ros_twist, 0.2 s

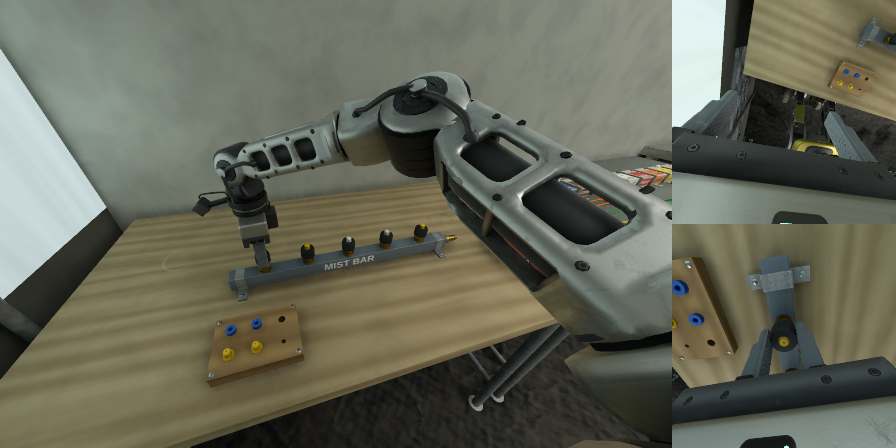R 523 -4 79, 0 0 -100, 100 0 0, 30. L 380 300 374, 0 0 -100, 0 -100 0, 110. Base. Head -20 34. Camera 123 -30 417, 77 -28 -57, -34 -94 0

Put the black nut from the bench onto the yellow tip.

right_twist: {linear: {x: 0.000, y: 0.000, z: 0.000}, angular: {x: 0.00, y: 0.00, z: -1.49}}
right_gripper: {position: 0.021}
left_twist: {linear: {x: 0.000, y: 0.000, z: 0.000}, angular: {x: 0.00, y: 0.00, z: 0.00}}
left_gripper: {position: 0.110}
cmd_vel: {linear: {x: 0.000, y: 0.000}, angular: {z: 0.00}}
head: {pan: 0.00, tilt: 0.00}
